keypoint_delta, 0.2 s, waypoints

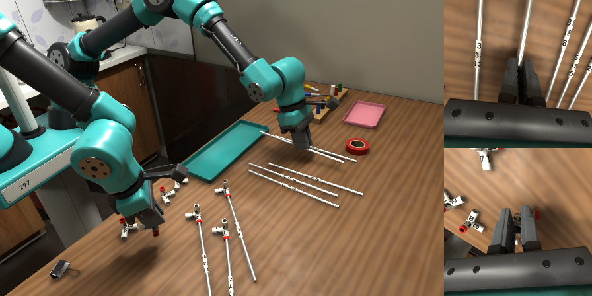R -177 465 460, 25 96 12, 24 6 -97, 12. L 185 481 720, 26 94 -23, -59 -3 -80, 7. Camera 533, -4 55 83, 100 8 0

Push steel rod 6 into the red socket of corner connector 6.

R508476489498494517492498540 L478476479475507514464509505
